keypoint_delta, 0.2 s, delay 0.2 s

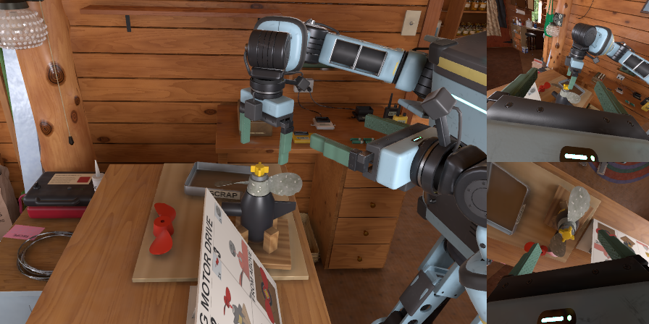R 54 371 718, 0 100 0, 64 0 -77, 110. L 160 230 501, -59 7 81, 81 -2 59, 110. Camera 658, 1 49 87, 100 -3 0

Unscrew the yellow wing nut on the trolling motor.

R496532501525500466473500533 L500500500
